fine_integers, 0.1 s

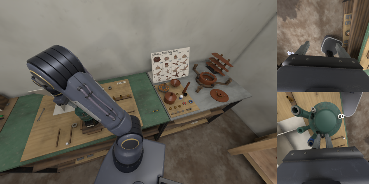R 457 -308 238, -17 -1 -98, -29 95 5, 16. L 436 400 324, 0 -1 -100, 26 -96 1, 92. Base. Head -76 52. Camera -9 -73 792, 14 -60 -78, -97 -24 0
45726,-30810,23770,4488,-29344,-305,1633,43599,40009,32416,31055,4157,-92,9210,0,0,0,-13334,9008

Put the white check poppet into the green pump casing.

45877,-30073,25392,5232,-29240,-441,2933,43597,40014,32411,31060,4158,-97,9210,9,5,4,-13330,9008
